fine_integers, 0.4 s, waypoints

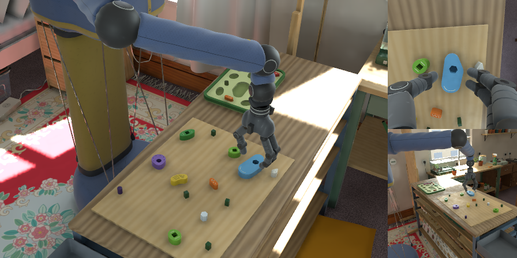R 857 -211 65, 0 0 -100, 100 -5 0, 64, tips 0 -44 176, 15 42 178, -15 42 178. Base. Camera 1455 -1329 1185, -47 62 -63, 79 61 1
85749,-21127,6501,-22793,-21613,11,6374,0,-4395,17636,1517,4225,17809,-1517,4233,17770,0,0,0

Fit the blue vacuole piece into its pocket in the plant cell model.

85691,-21101,3827,-22767,-21620,16,6369,0,-4365,17632,1517,4189,17804,-1517,4340,17770,-2,-3,-1
